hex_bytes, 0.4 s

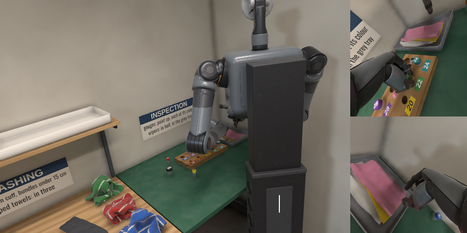R 323 658 1522, -6 99 10, 56 -5 83, 11, tips 17 27 124, 25 66 125, 6 43 74, -13 40 67. L 135 721 1378, -3 100 4, 2 4 -100, 13, tips 17 -31 123, 25 -59 125, 6 -60 125, -14 -43 56. Base. Camera 770, -4 34 94, 99 13 0

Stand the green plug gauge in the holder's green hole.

800800800800800800E0D80080080080080080080080080080080080080080181D800800800FFF800800800800800800800800800800800800800800800
